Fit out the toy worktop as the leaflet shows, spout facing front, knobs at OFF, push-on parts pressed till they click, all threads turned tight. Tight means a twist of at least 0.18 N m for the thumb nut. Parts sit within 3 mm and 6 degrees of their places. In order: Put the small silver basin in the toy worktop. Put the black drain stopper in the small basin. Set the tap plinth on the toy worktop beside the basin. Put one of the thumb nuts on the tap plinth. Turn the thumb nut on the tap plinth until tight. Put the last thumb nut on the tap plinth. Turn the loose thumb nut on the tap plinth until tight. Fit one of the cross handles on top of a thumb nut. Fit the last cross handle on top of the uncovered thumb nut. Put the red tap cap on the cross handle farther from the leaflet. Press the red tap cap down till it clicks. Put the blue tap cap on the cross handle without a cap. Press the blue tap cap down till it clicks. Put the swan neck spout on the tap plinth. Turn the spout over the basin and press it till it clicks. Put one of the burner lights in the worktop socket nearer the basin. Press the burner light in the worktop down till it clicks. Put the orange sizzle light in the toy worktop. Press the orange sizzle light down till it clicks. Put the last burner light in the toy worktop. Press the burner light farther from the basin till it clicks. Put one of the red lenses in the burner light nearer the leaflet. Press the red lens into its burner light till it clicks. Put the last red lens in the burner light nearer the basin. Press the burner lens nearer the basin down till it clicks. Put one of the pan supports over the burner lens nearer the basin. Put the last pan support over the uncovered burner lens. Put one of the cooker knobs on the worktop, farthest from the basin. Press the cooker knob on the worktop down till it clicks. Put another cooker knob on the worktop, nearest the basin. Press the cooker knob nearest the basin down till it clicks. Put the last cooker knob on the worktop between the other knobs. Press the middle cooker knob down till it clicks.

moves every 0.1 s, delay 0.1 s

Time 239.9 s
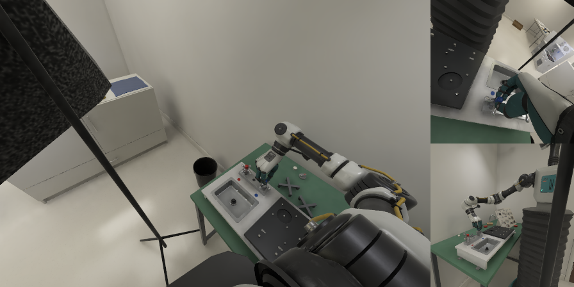C544 R554655351506599490411501455009t517535624i525559625m506558625r490543556l478541551e594593296 E470544

hold
R499498499t500506499i499496499m500497499
Rt499500500i500499500m500499500
R499497499t500498500i500502500m500502500
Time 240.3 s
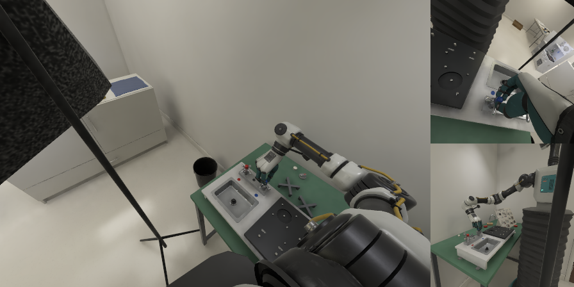C544 R554655351506599490411501455010t516534625i525559626m506558625r490543556l478541551e594593296 E470544

R499496499t500496500i500504500m500505500
R499489499t500490500i500511500m500511500r500499502l500499502
R497484498501500500500t500489499i499511499m500512500r501497503l500499504
R487485494506500503500t499493499i499507499m500507500r500499505l500499503
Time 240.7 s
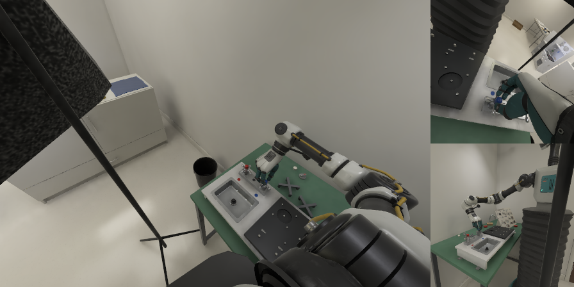C544 R554653351506599490411501455024t516528625i525566626m506566625r490542557l478541552e596590296 E470544

R478492488510500506500t499497500i499502500r500499503l501499505
R480498488509500505500r500501505
R490502494r500499505l501499504
R497505499
